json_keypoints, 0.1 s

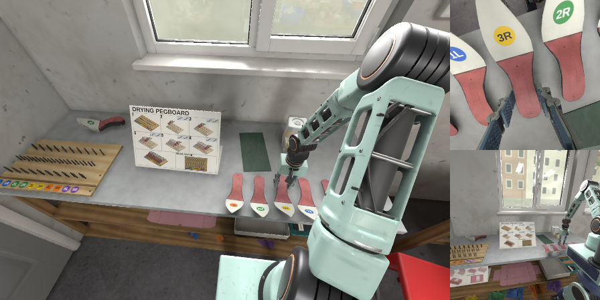R 446 -71 42, 4 -1 -100, 2 100 -1, 45. Base. Head 6 49. Camera -2 143 759, 66 7 -75, 10 -99 0
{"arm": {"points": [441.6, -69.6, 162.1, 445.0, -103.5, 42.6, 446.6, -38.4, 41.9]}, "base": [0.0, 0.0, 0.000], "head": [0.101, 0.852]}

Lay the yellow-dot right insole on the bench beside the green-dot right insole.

{"arm": {"points": [441.4, -69.8, 151.9, 445.3, -97.2, 32.3, 446.6, -44.8, 31.8]}, "head": [0.098, 0.850]}
